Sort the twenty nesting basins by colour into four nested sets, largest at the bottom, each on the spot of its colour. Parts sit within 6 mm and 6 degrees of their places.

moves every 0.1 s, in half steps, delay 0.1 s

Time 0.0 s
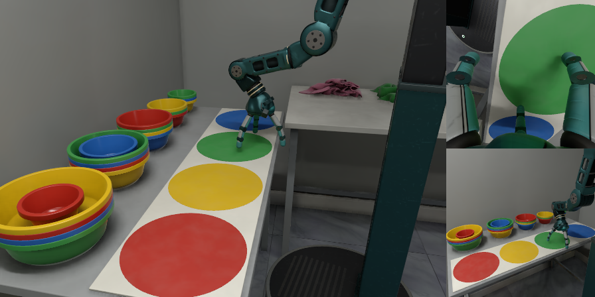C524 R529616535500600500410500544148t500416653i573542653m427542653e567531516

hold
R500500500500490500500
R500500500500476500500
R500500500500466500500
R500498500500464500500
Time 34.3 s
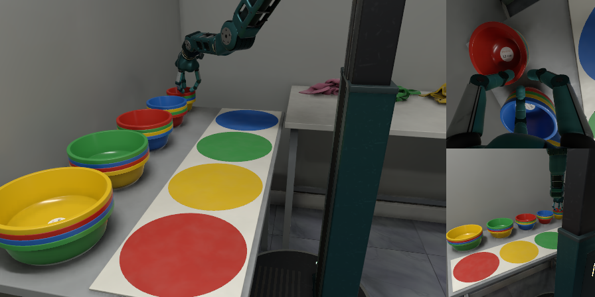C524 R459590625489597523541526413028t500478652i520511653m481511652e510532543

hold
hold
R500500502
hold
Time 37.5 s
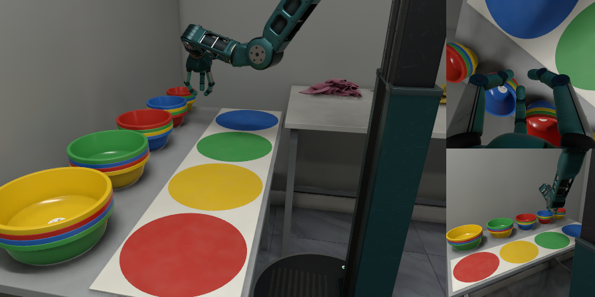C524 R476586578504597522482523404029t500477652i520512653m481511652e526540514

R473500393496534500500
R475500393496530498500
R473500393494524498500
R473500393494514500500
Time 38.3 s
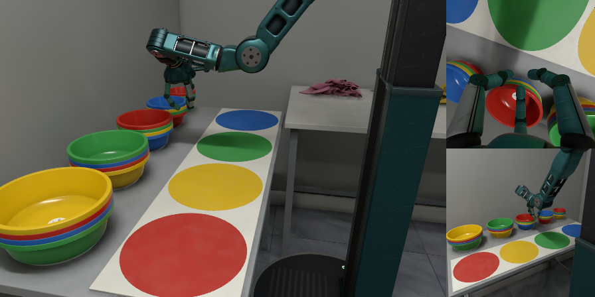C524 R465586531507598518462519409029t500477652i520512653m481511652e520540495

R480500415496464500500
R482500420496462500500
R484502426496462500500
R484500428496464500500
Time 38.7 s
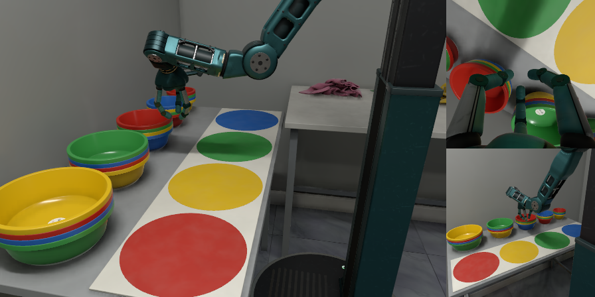C524 R460586512502599517489517402029t500477652i520512653m481511652e523542488

R484500430498464500500
R484500432498462500500
R484500432498462500500
R484500432498464500500
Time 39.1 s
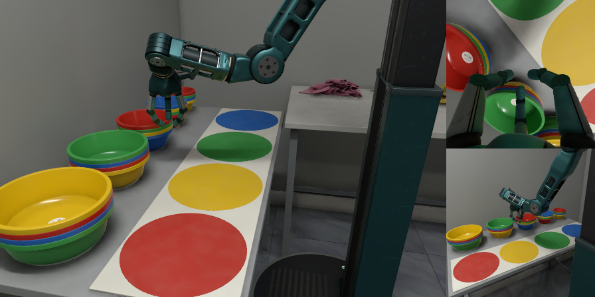C524 R457586497498599516517516403029t500477652i520512653m481511652e525543482

R486500434498464500500
R486500434496462500500
R486500434496462500500
R484500434498464500500
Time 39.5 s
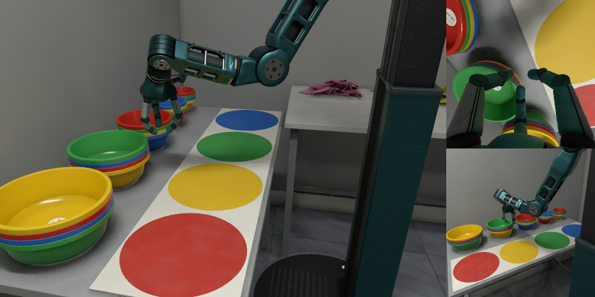C524 R453586482494599513544514411029t500477652i520512653m481511652e527543478

R484500436498464500500
R486500436498464500500
R486500434498464500500
R484500434498464500500
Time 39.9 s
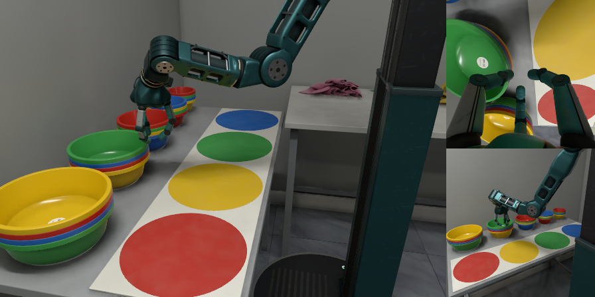C524 R450586468492599510567513427029t500477652i520512653m481511652e527542473

R484500436498462498500
R484500436498462498500
R484500434498464500500
R486500434498464500500
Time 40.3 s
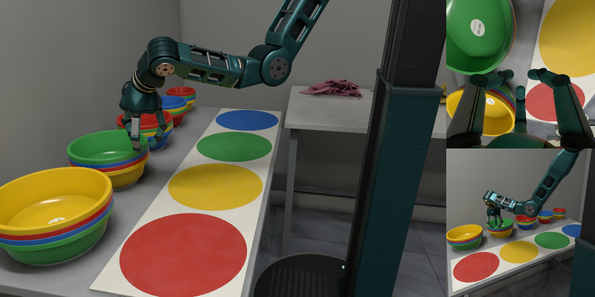C524 R446586453490599506585512449029t500477652i520512653m481511652e525540469

R486502436498464498500
R484500436498464498500
R484502434498462500500
R484502434498462500500
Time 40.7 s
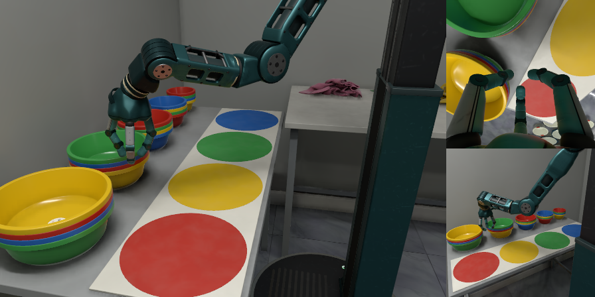C524 R443586438490599503596510474029t500477652i520512653m481511652e522537464

R486504436498464498500
R484504436498464500500
R484506440498466500500
R489508452500472500500
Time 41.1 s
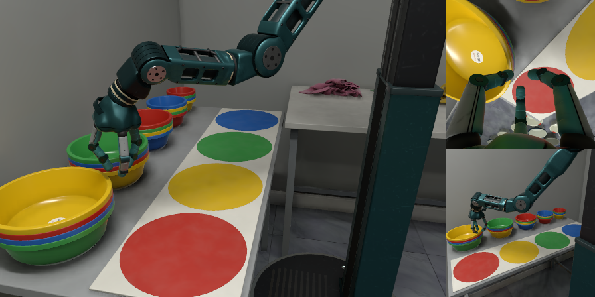C524 R440588424491600500600509502029t500477652i520512653m481511652e518531459

R493508468500480500500
R498506484
R500500496498498500500
hold
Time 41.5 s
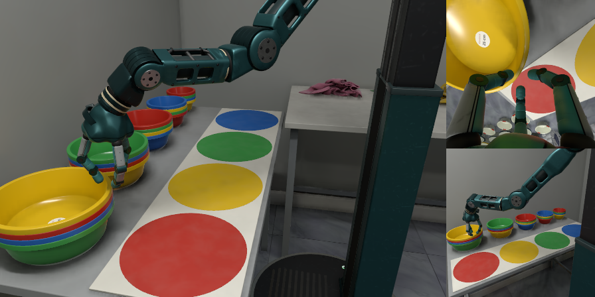C524 R438589418491600499599509514029t500477652i520512653m481511652e516529457

R500500502
R500504502
R500516500
R500528500t500503500i497498500m502499500
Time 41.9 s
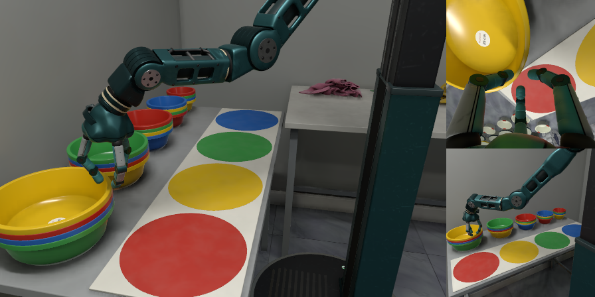C524 R438590418491600499599509514029t500477652i520512653m481511652e516529457

R500528500t500505500i495497500m504498500
R500526500t500505500
R500518500t500505500i495497500m504498500
R502510500t500500499i495497500m504498500
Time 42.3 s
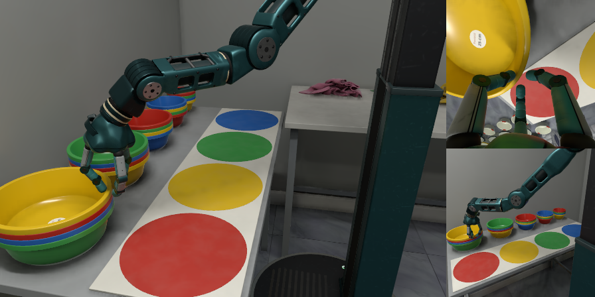C524 R438596418491600499599509514021t500481653i516509653m484509652e515528457

Rt500499500i495497500m504498500
Rt500499500i495497500m504498500
Ri495497500m504498500
Ri495497500m504497500
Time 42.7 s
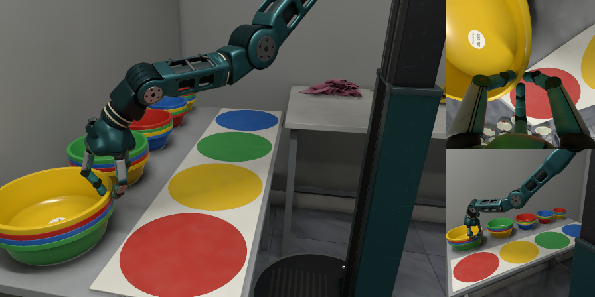C524 R439596418491600499599509514014t500480653i510506653m488507653e515528457

Ri494497500m504497500
Ri499499499m505497500
Rt500504498i495497497m503498498
Rt500509496i491494493m507496494
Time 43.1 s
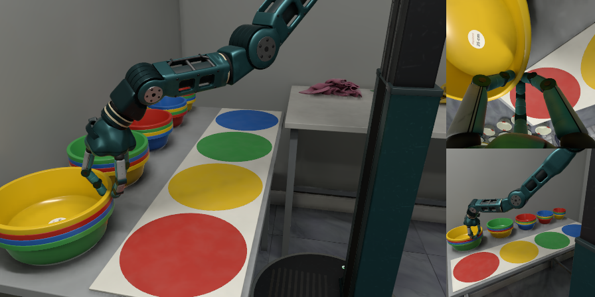C524 R439596418491600499599509514009t500480653i507504653m492505653e515528457

R498494500t500513494i486492491m512493491
R500486500
R500488500
hold
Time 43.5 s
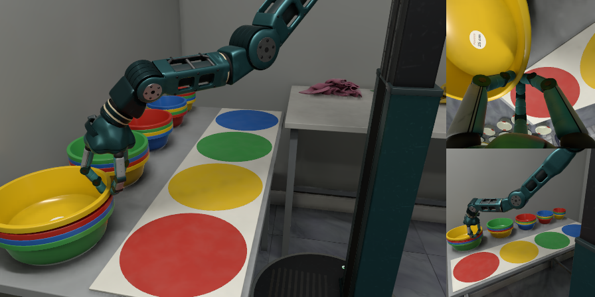C524 R438595418491600499599509514006t500481652i506503652m493504651e516529457

R500498500i488492492m511493493
hold
R500496500500500502500t500515493i484490489m514491490
R500482500498500508500t500524487i474484478m525485480
R502464500498500516500t500530481i468480469m531481471
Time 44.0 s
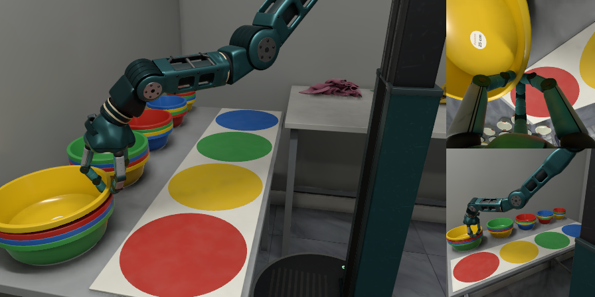C524 R438594418490599499598510514005t500481652i505503652m493504651e517530458

R504446502497500524500t500530481i468481469m531481472
R504434502495500530500i469481470m531482471
R504434502495500530500i469481471
R504438500497500526500i468481469
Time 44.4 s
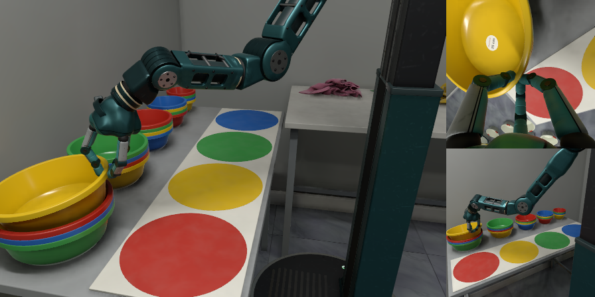C524 R439581418472596495595529514004t500481652i504503651m494503650e526538462

R502454500
R500470500500500504500
R498486500
hold
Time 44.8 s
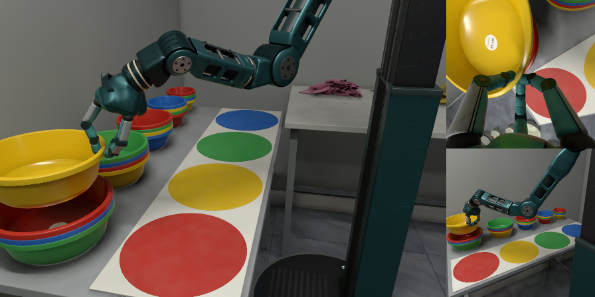C524 R439573418463593494592537513004t500481652i504503651m494503650e528540462

hold
R500498500500500502500
hold
R504500500500502502500
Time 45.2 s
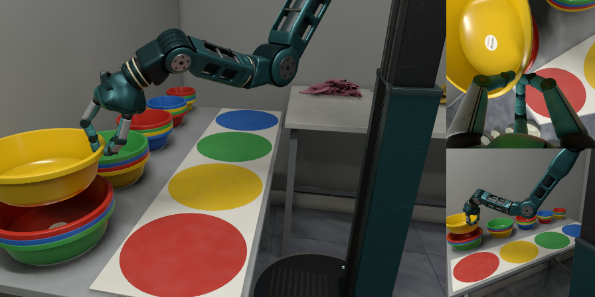C524 R438572418463593495592537513004t500481652i504503651m494503650e528539462

R524500499500512500500
R544500497500524500500
R554498496500532502500
R558498498500536502500
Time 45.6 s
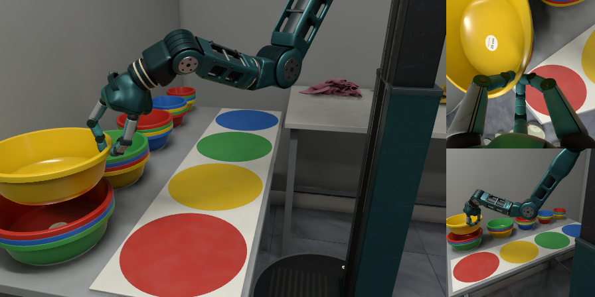C524 R445573418463593499593537502004t500481652i504503651m494503650e533541460

R556500498500536500500
R552500499500536500500
R550498501502536500500
R550498501502536500500
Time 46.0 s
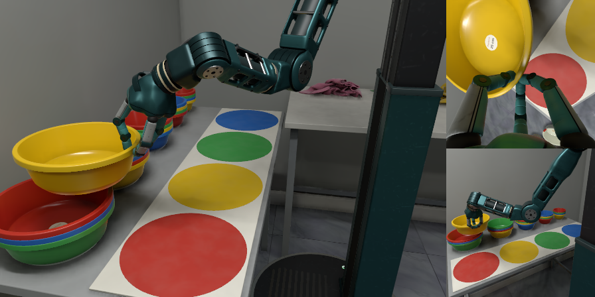C524 R457573418464593509590537476004t500481652i504503651m494503650e537541456

R548498503500536500500
R550500507500536498500
R552500513502536498500
R557500518502536498500
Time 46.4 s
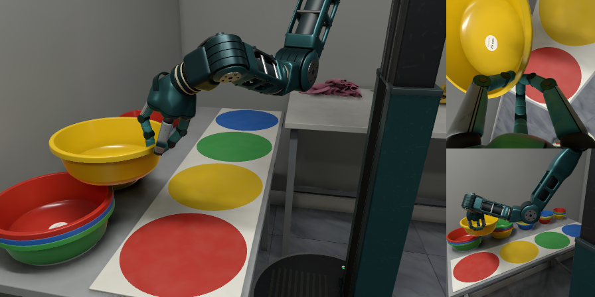C524 R468573419468593518580537453004t500481652i504503651m494503650e539540452

R567500530500530500500
R579502542500522500500
R586506554502506498500
R588508562502488498500
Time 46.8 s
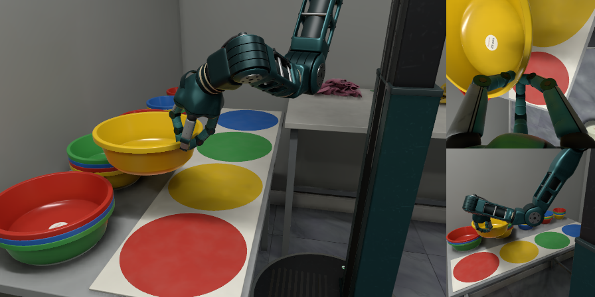C524 R484573427472593523569536438004t500481652i504503651m494503650e547546458

R586512568502476498500
R582514570502470500500
R578518570502466500500
R576522572502466500500
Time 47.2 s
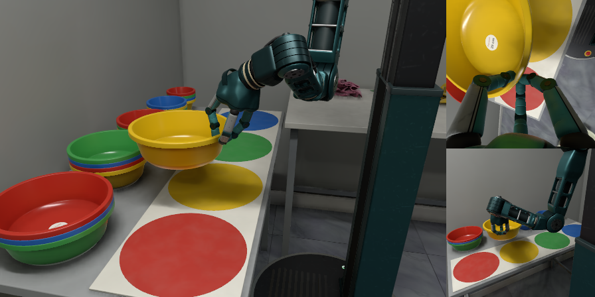C524 R502576441469593518580536452004t500481652i504503651m494503650e563554481

R572528572502466500500
R568538570500466498500
R562550566500468498500
R552560559500472500500
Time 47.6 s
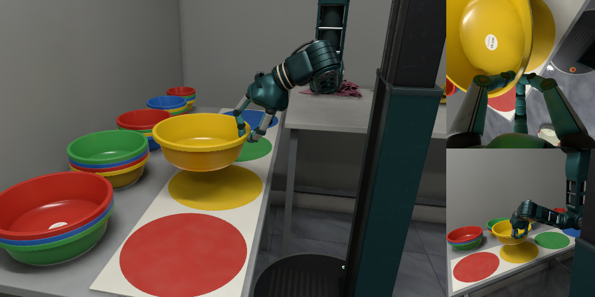C524 R518583456466594509590535474004t500481652i504503651m494503650e573552511

R535564543500480500500
R519562523500488500500
R506548510
R502532502
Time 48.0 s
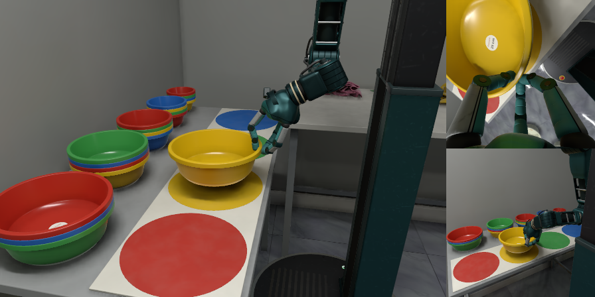C524 R524597465465594504593535487004t500481652i504503651m494503650e573547525

R502516500
R500504500
hold
hold
